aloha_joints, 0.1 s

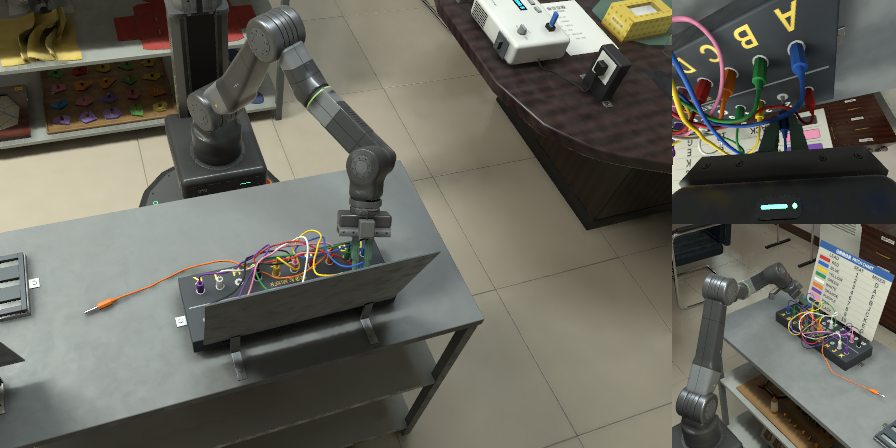R joints -27 38 65 -32 52 57, 728 174 105, 59 -17 -79, 27 96 0, 14. Torso joints 227. Base. Camera 1375 -250 1232, -54 29 -79, 33 94 12
[-0.471, 0.662, 1.133, -0.558, 0.907, 0.994, 0.12, 0.227, 0.000, 0.000, 0.000]

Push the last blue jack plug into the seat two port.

[-0.470, 0.670, 1.145, -0.563, 0.891, 1.006, 0.00, 0.227, 0.000, 0.000, 0.000]
